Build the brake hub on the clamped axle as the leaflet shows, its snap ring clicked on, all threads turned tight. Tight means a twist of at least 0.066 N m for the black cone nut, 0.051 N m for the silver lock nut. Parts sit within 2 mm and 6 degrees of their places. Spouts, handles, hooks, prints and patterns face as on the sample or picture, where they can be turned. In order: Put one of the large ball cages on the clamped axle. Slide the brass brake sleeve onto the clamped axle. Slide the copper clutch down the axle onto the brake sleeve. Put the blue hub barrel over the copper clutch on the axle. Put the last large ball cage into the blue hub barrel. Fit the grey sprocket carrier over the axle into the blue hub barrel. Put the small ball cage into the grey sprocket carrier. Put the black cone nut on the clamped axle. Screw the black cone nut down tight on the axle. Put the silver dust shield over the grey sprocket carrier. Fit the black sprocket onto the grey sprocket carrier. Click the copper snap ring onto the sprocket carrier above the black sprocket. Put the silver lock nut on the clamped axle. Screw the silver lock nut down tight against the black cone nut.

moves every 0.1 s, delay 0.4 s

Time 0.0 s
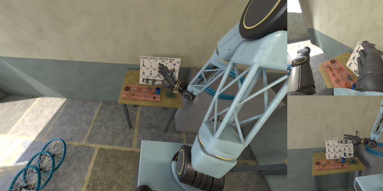C553 R517630399423508564564506577152t500408676i530590678m500590678r470590678e568516316

hold
Ri500503499r500503499
Ri500513494r500513494
Ri500520490r500520490
Ri500528483r500528483
Ri500522485r500522485
Ri500512491r500512491
Ri500506495r500506495
Ri500503497r500503497
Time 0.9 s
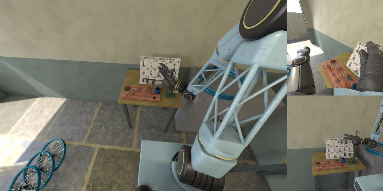C553 R517630399423508564564506577152t500408676i530606671m500590678r470606671e568516316

hold
R499502500t500504500i500502498m500497500r500502498
R497505501t500507500m500493500
R496505501t500510500m500490500
R497503501t500510500m500490500
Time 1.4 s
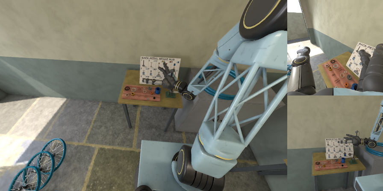C553 R517630399423508564564506577152t500407676i530623659m500590678r470623659e568516316

Rt500510499m500490499
Rt500508499m500490499
Rt500507499m500489499
Rt500506500m500489500
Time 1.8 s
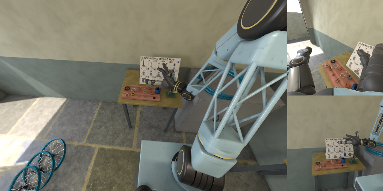C553 R516632399423508564564506576142t500416676i530622660m500581679r470622660e569517318

Rt500507500m500489500
Rt500508500m500489500
Rt500508500m500489500
R499501500499500500500t500509500m500489500
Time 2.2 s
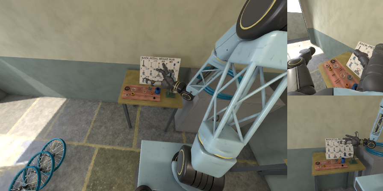C553 R516632400423508564564506577121t500425676i530622660m500570678r470622660e569517318

R497504501498499500500t500509500m500488498
R495507502497499499500t500509500m500488492
R493510503495499499500t500509500m500488488
R490512502493499499500t500509500m500490485
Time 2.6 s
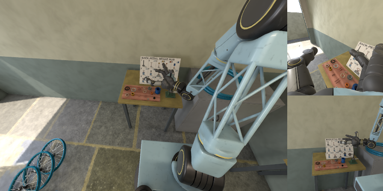C553 R516632400423508564564506577100t500433676i530622660m500556678r470622660e569517318

R488515503492498499500t500509500m500490490
R486518504490498498500t500510496m500497495
R485520504489498498500t500511490m500497498
R483522504488498497500t500511486m500497499
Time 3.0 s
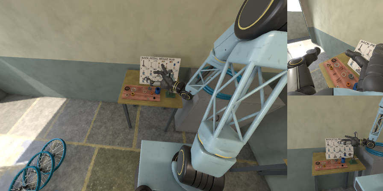C553 R514634400423511562563509577075t500442676i530622660m500540670r470622660e568517319

R482525504487498496500t500510485
R480527504486499496500t500510490
R479528503485499495500t500506500i500502498m500493498r500502498
R479530503484500494500t500495504i500503497m500500501r500503497
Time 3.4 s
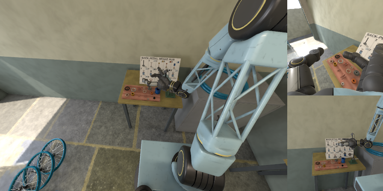C553 R509641401421520558561518577055t500454673i530622660m500532661r470622660e566518322

R479531504484501493500t500497499m500501500
R479532502483501493500t500501497m500503501
R479532502483502492500t500504497
R479532502484503491500
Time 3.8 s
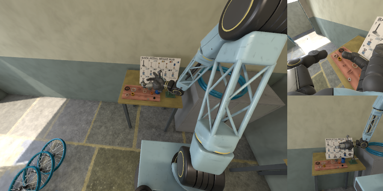C553 R501652403421534551561530574039t500467658i530622660m500529660r470622660e563521326

R479531502485504491500
R480532502485505490500i500505496r500505496
R482530502485507489500t500501500
R481528502486508489500i500503497r500503497
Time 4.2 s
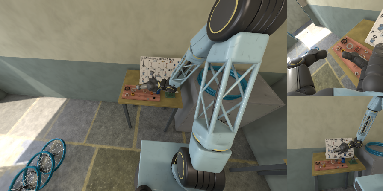C553 R492667404427554541566541563040t500466658i530621660m500529660r470621660e556524332

R482527501488509488500
R483526503489509488500
R483523503491510488500
R484521503492511488500
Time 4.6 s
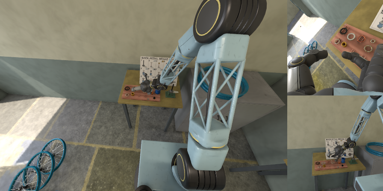C553 R485679404436569534574543551039t500467658i530624658m500529660r470624658e551527336

R484518503494512488500
R485515504495513488500
R485513504497513489500e475509506
R486511504498513490500e476510506
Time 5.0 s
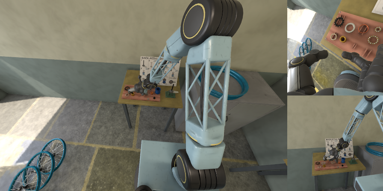C553 R479690405452583529586538534039t500468658i530625657m500529660r470625657e544530340

R486508505500513490500e474510504
R484506504501514490500e475510504
R485503504502513491500e476509503
R486501504503513492500e477509502
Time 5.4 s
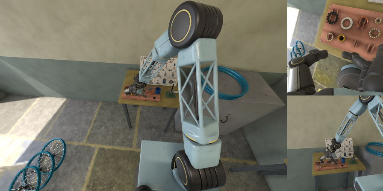C553 R473697407471591529595525516039t500468658i530625657m500530660r470625657e537535344

R486500502504513493500e478509502
R486499502505512493500e479509501
R488497502505511494500e480508501
R488496502505511495500e481508501
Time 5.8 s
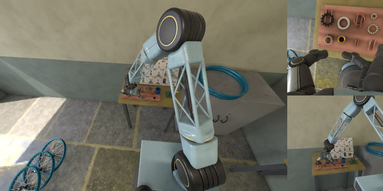C553 R468699409489593534599512498039t500468658i530625657m500530660r470625657e527539346

R488495501505510496500e483507500
R488495501506509496500e484507500
R490495500506508497500e485507500
R491495500505508497500e487506500
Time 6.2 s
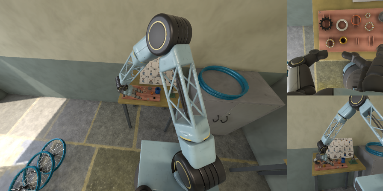C553 R463699410504592540598503482039t500468658i530625657m500530660r470625657e519542347

R492495500505506498500e489505499
R493495499504505498500e490504499
R494496500504504498500e492503499
R495497499503504499500e493503500
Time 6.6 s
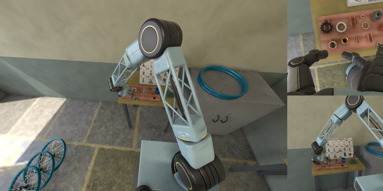C553 R459697411514588545595500470039t500468658i530625657m500530660r470625657e513545347

R497498499502503499500
R499498499
R500499500
hold
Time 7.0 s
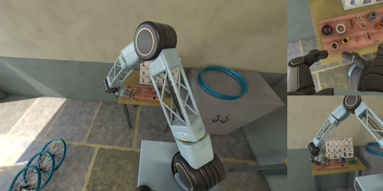C553 R456695411520585549593500462039t500468658i530625657m500530660r470625657e509547347

hold
R500500500
hold
hold
hold
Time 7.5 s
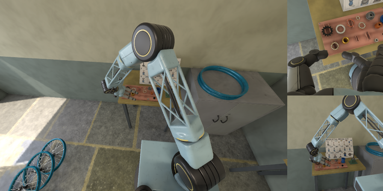C553 R455695411522584550592500460039t500468658i530625657m500530660r470625657e508547346

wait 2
R501505502
R503511505
R505521509
R506527512
R507531513
R507530512
R506525510
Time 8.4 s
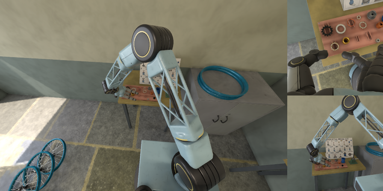C553 R455697412522584550592499460039t500468658i530625657m500530660r470625657e507549348

R504519507
R503513505
R502509503
R501504502
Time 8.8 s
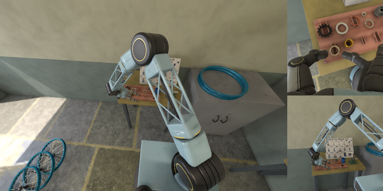C553 R458709417523584550591499460039t500468658i530625657m500530660r470625657e505557353

hold
hold
Rt500504500m500496500
R500500500t500505500m500495500
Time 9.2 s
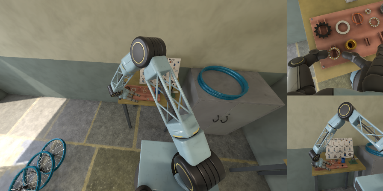C553 R459715419522584550592499460039t500468658i530625657m500530660r470625657e504562356

Rt500505500m500495500
Rt500504500m500495500
Rt500499500m500499500
Rt500500499i500497503m500496498r500497503
Rt500501498i500493506m500495497r500493506
